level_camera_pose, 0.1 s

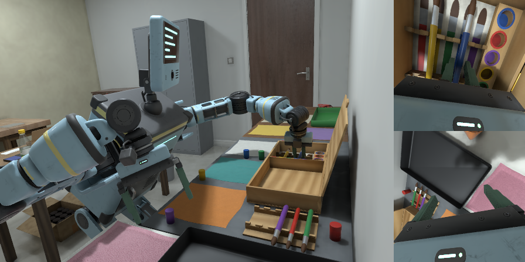R -101 294 525, 30 94 -15, -93 25 -27, 110. L 421 457 1145, 13 96 24, 88 0 -47, 24. Base. Camera 495, -2 25 97, 100 9 0
R475573381530594485407525473110 L605614536513596524588500453024 B500500500

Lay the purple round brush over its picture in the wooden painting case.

L605613536
